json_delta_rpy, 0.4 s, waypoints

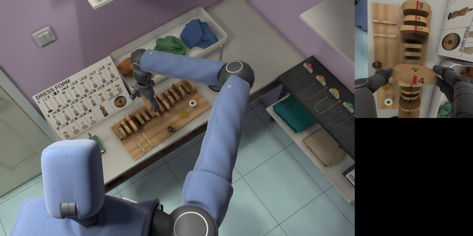R 765 95 153, 6 5 -100, 68 73 8, 97, tips 0 -62 177, 15 56 178, -15 59 178. Base. Camera -58 -271 1668, 44 12 -89, 16 -99 -5

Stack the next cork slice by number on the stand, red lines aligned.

{"arm": {"position": {"x": 51.0, "y": -67.1, "z": 92.8}, "rotation": {"roll": 22.1, "pitch": 3.5, "yaw": -14.8}, "grip": 0.54, "thumb": {"thumb_x": 0.0, "thumb_y": 6.1, "thumb_z": 0.2}, "index": {"index_x": 0.0, "index_y": -5.2, "index_z": 0.0}, "middle": {"middle_x": 0.0, "middle_y": -6.1, "middle_z": 0.1}}, "base": {"forward": 0.0, "left": 0.1, "turn_left": 0.1}}
